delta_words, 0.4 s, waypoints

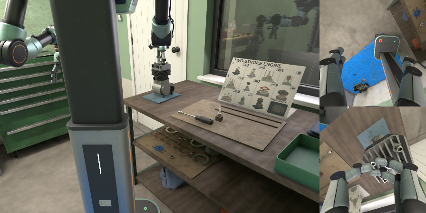R 8 302 1381, 0 100 1, -26 0 97, 0, tips 0 -9 129, 12 12 132, -12 -1 127. L -483 301 1070, 0 100 0, 100 0 -2, 126, tips 0 75 145, 12 -74 147, -12 -74 147. Base. Camera 540, -1 40 92, 100 2 0

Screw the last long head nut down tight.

R left 3 up 1 near 3 cw 55t500517487i500481488m500495495 L right 0 tipaway 0 B500500500
